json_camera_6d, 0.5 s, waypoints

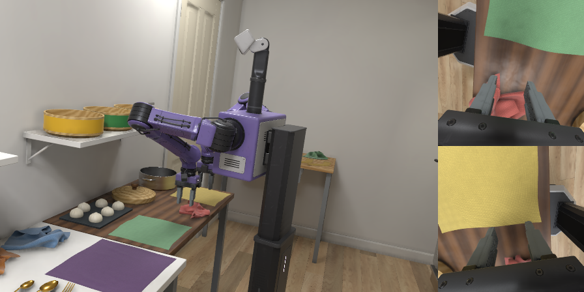R -70 200 2042, -11 98 19, 95 16 -28, 48. L -147 243 1781, -11 98 18, -95 -16 28, 47. Base. Camera 1457, 11 -98 -18
{"right": {"position": [-0.070, 0.200, 2.042], "rotation": [0.299, -0.149, 0.942, 0.948, 0.156, -0.276], "gripper": 0.048}, "left": {"position": [-0.147, 0.243, 1.781], "rotation": [-0.299, 0.138, -0.944, -0.948, -0.161, 0.276], "gripper": 0.047}, "base": [0.000, 0.000, 0.000]}

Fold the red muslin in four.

{"right": {"position": [-0.080, 0.231, 1.940], "rotation": [0.299, -0.141, 0.944, 0.948, 0.160, -0.276], "gripper": 0.051}, "left": {"position": [-0.122, 0.260, 1.788], "rotation": [-0.299, 0.140, -0.944, -0.948, -0.160, 0.277], "gripper": 0.050}, "base": [0.000, 0.000, 0.000]}
